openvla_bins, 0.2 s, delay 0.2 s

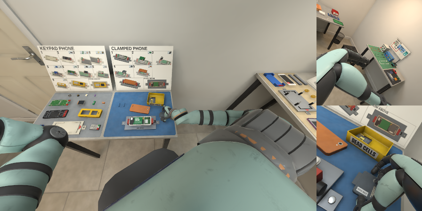R 28 66 696, -39 53 75, -3 -82 57, 34, tips 13 8 92, 13 71 93, 5 37 62. L -598 73 48, -94 -16 29, 26 -89 37, 81, tips 13 10 103, 18 -89 104, 3 -89 105. Base. Head -31 53. Camera 1460, 2 -57 -82

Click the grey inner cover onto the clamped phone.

128 128 128 128 128 128 43 128 131 128 129 125 128 128 128 127 128 128 128 128 128 128 255 128 128 128 128 128 128 128 128 128 128 128 128 128 128
